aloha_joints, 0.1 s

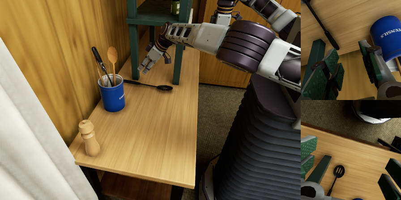R joints 120 61 -94 129 -65 98 -111, 384 -194 1144, 0 0 -100, 0 100 0, 112. L joints 111 3 -116 73 -92 54 -110, 717 -110 1034, 54 -12 -83, 11 99 -7, 39. Torso joints 336. Camera 510 714 1514, 16 -75 -64, -98 -21 0
[1.940, 0.050, -2.030, 1.272, -1.608, 0.947, -1.925, 0.35, 2.094, 1.072, -1.637, 2.255, -1.130, 1.715, -1.933, 1.00, 0.336]

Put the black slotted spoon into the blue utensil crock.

[1.835, -0.050, -1.997, 1.114, -1.527, 0.987, -2.016, 0.35, 2.093, 1.073, -1.637, 2.255, -1.129, 1.715, -1.933, 1.00, 0.336]
